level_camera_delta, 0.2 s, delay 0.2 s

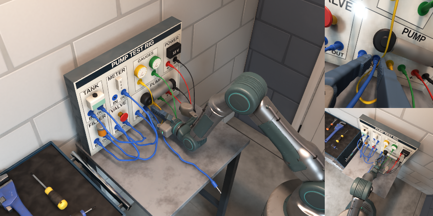R -46 1099 1069, -70 5 72, 71 -8 70, 19. Base. Camera 2057, 0 71 70, 100 0 0

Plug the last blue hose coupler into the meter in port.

R564480431484501483513 B500500500
